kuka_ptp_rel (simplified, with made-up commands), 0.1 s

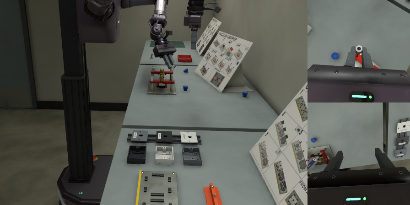R joints 147 45 -145 94 -79 35 130, 494 -352 1154, 0 0 -100, -10 -100 0, 79. L joints 96 27 -115 123 -27 -31 -67, 415 -93 994, 39 -59 -71, -83 -56 0, 14. Torso joints 785. Base. Camera 360 -1654 1390, -2 93 -36, 100 3 2

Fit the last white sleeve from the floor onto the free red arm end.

R: PTP_REL {A1 0.01, A2 0.06, A3 -0.04, A4 -0.01, A5 0.01, A6 -0.02, A7 -0.07}
L: PTP_REL {A1 -0.61, A2 -0.39, A3 -0.36, A4 -0.49, A5 0.65, A6 -0.35, A7 -0.58}
L: GRIP(9.6)
